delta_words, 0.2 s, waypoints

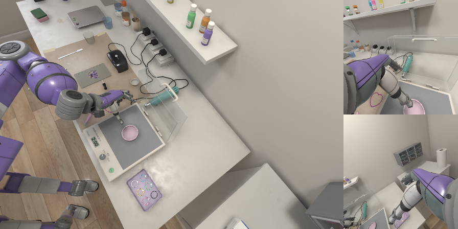R -158 331 -188, 17 59 79, 98 -1 -20, 96, tips 15 -12 123, 21 106 124, 4 106 125, -13 107 122. L -123 595 288, 41 90 -11, -31 3 -95, 94, tips 15 9 124, 23 -98 127, 6 -102 125, -10 -40 66. Camera 778, 9 90 42, 99 -10 0

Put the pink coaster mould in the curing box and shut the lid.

R right 0 L right 2 up 39 away 37 ccw 8 tipleft 1 open 1t500501500i501495498m500500500r500500500
